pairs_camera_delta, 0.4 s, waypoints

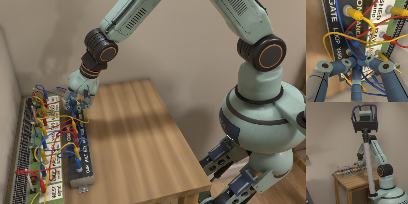R -265 14 943, -48 68 55, -85 -52 -8, 5, tips 0 -10 145, 10 4 146, -11 5 146. Base. Camera 612, 0 -83 -55

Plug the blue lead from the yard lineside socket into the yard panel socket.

position x=+0 y=+3 z=+2 grip=-5 thumb thumb_x=+0 thumb_y=+8 thumb_z=-4 index index_x=-16 index_y=-8 index_z=-10 middle middle_x=+16 middle_y=-8 middle_z=-9 | base forward=+0 left=+0 turn_left=+0.0
